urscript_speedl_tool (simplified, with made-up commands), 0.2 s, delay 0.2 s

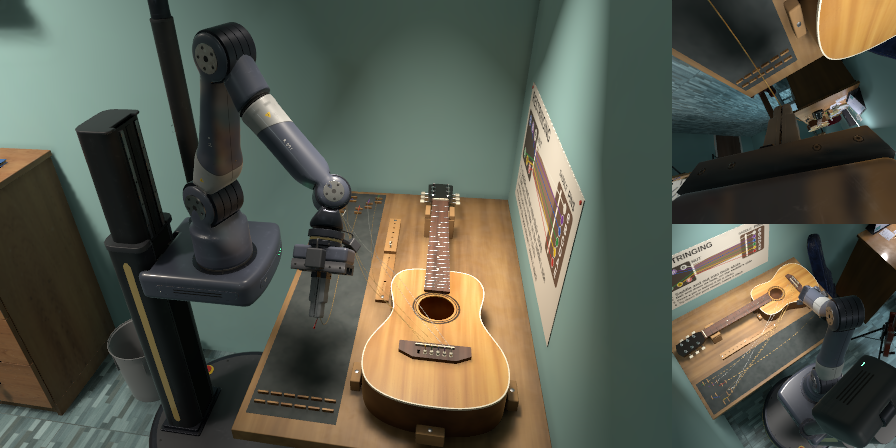R -64 648 713, -15 74 -65, 92 -13 -36, 1. Base. Camera 816, -2 54 84, 100 4 0

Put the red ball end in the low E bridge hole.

speedl(in_tool([0.041, 0.091, -0.039, 0.11, 0.60, 0.36]), a=5)
rq_move(255)
set_base([0.000, 0.000, 0.00])
